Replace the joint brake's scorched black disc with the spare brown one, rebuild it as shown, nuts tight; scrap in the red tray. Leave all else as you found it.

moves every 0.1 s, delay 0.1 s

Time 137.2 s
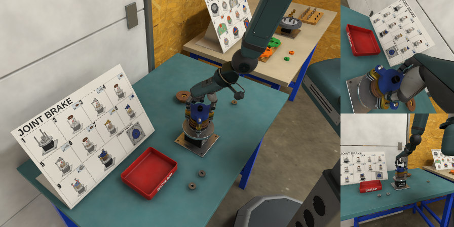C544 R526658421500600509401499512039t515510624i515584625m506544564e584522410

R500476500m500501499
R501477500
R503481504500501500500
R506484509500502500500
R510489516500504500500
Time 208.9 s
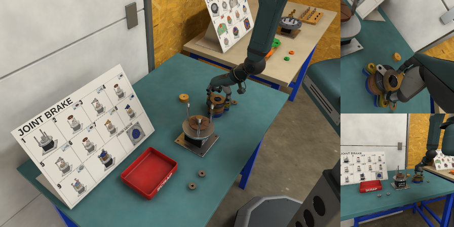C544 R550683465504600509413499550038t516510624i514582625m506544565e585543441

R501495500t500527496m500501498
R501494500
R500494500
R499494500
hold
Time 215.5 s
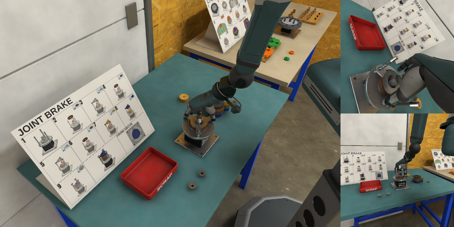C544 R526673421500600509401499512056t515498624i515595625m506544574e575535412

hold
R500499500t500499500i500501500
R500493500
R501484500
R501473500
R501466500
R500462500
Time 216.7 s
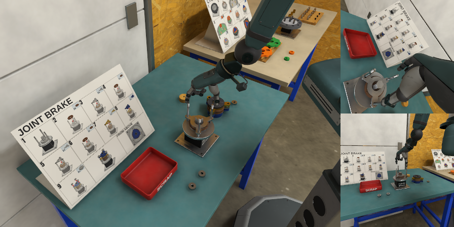C544 R527650424499600509401498515057t515497624i515596625m506544574e589516410

R518499531500508499500
R521500539500510500500
R524500544500511500500
R525502547500512500500
R524510545501512500500
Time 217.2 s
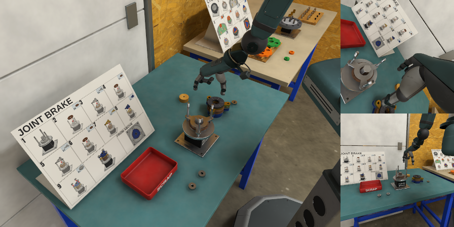C544 R537650441502600509405499531057t515497624i515596625m506544574e594515420

R522520540501510500500
R518533533501508500500
R514541525500506500500
R511542518500505500500
R508536514500503500500
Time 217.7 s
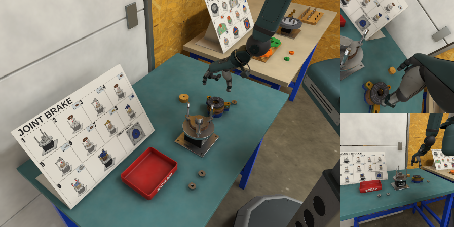C544 R546665458503600508411499545057t515497624i515596625m506544574e589529433

R505528509
R502520504
R501511501500500500500
hold
hold
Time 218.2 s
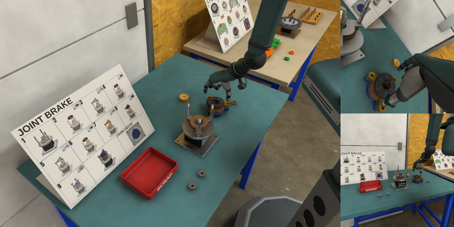C544 R547676460504600508412499547057t515497624i515596625m506544574e586537437

hold
R500500500
R500502500
R500510500
R501519500
R501521500
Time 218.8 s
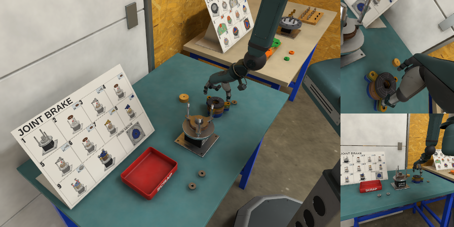C544 R548679461503600509412499547057t515497624i515596625m506544574e584540438

R500518500
R500510500
hold
hold
Rt500505500i500495500
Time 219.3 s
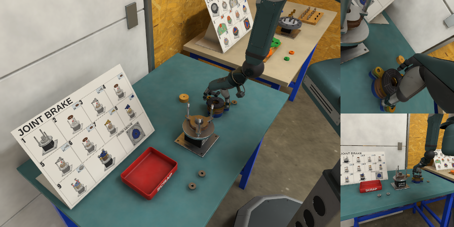C544 R548685461503600509412499547057t515498624i515596625m506544574e582545439

hold
Rt500505500i500495500
Rt500504500i500495500
Rt500504500i500495500
Rt500504500i500495500
hold
Rt500511500i500489500m500500497
Rt501519499i501481499
Rt501521499i501480499m500500497
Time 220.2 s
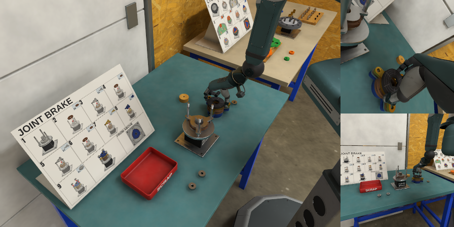C544 R548685460503600508412499547045t515505624i515587625m506544573e582545439

Rt501522498i502479498m500500497
Rm500500497
Rm500500497
Rm500500497
hold
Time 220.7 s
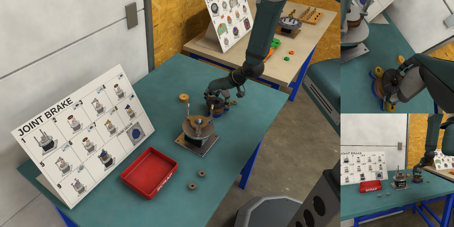C544 R548685460503600509412499547044t515506624i516587625m506544568e582545439

R500498500m500500497
R500492500
R500484500i501479498m500500497
R499473498
R497464496500499500500
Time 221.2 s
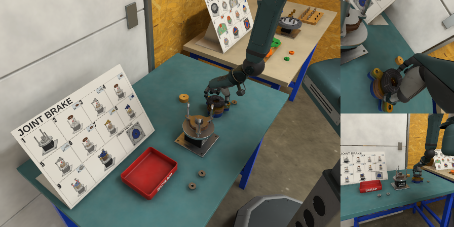C544 R548680460503600508412499547044t515506624i516586625m506544564e584539438

R493457491500497500500
R490452488500496500500
R488450485500495500500
R485452482500495500500
R479465474500493500500
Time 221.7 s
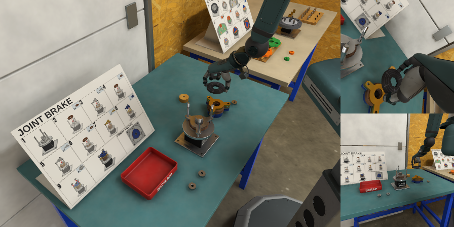C544 R543657455502600509409498541044t515506624i515586625m506544563e593519426

R473478467500490500500
R468490461500489500500
R465496457500488500500
R464500456499488500500
R465500455499489500500
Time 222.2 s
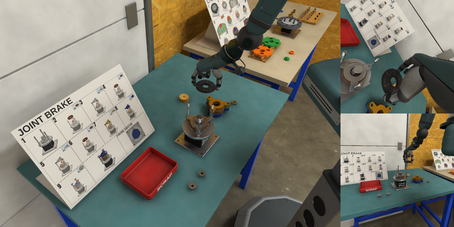C544 R528649437501600510403499524044t515506624i515586625m506544563e590517415

R464500455499489500500
R464500455500489500500
R465500454500489500500
R465500454500490501500
R465501455500491501500
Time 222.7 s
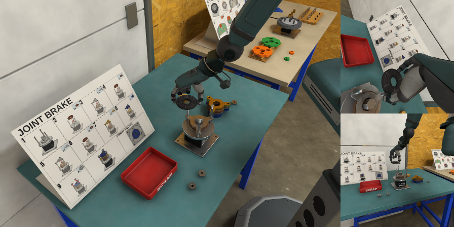C544 R510649415500600509400499505044t515506624i515586625m506544563e583521404

R465504456500491501500
R468514458500492500500
R471524461500493500500
R474534465500494501500
R476539469500495501500
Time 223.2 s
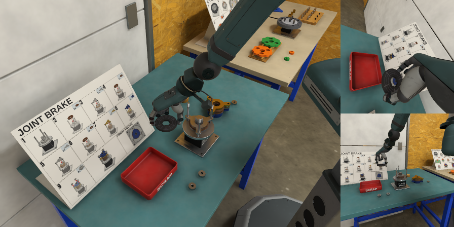C544 R493656395499600509401500490044t515506624i515586625m506544563e573534395

R478541472500495501500
R479540474500496501500
R484538479500497501500
R489534485500498501500
R495528492
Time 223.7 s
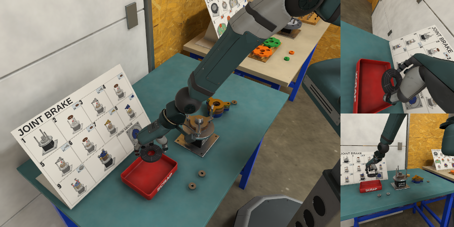C544 R482676382498600509402499482044t515506624i515586625m506544563e565555389

R499521497
R501512500
hold
hold
hold
